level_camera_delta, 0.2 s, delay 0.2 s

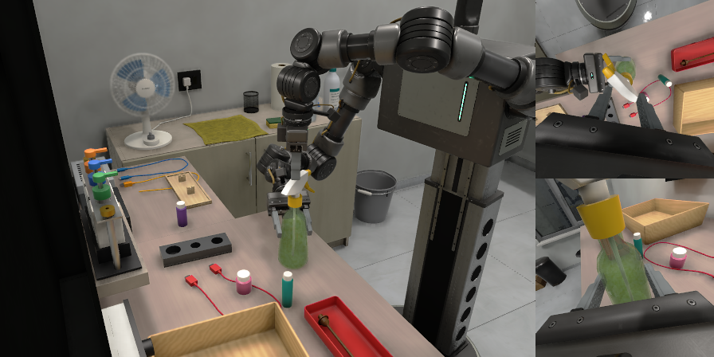R 66 656 992, 14 31 -94, -99 0 -14, 67. L 66 485 996, 0 100 0, -6 0 -100, 44. Base. Camera 752, 0 45 89, 100 0 0

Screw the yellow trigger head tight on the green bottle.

R500501500500505500498 L500500499500400500500 B500500500
